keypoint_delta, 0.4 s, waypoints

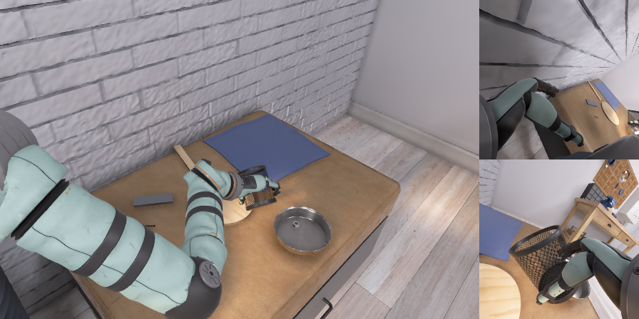R 80 625 638, 25 90 35, 93 -32 18, 77, tips 11 -8 104, 17 82 106, 3 80 106. L -583 550 441, 95 25 20, 28 -33 -90, 81, tips 13 10 103, 18 -89 104, 3 -89 105. Camera 731, 3 62 78, 100 -5 0

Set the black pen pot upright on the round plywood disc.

R469544493478438597455467571t501520503i500491502m500484499 L500500500500500500500500500
